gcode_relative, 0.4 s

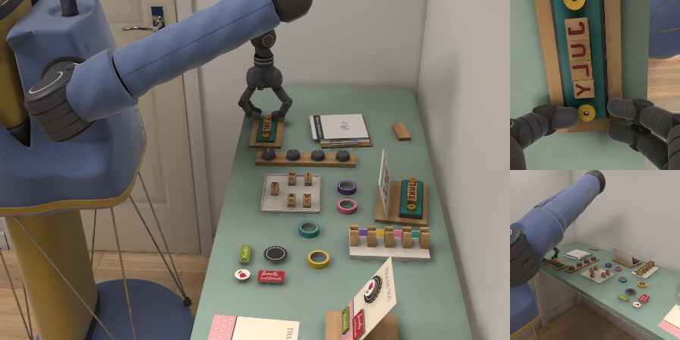R 517 285 22, 0 0 -100, -98 20 0, 32, tips 0 -30 159, 15 23 160, -15 26 160. Base. Camera 575 -1553 985, -5 84 -53, 100 3 -4

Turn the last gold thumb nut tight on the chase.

G91 G1 X-0.1 Y-4.9 Z-0.2 A0.0 B0.0 C0.0 S28.2
M100 (thumb) 0.0 1.0 -0.2
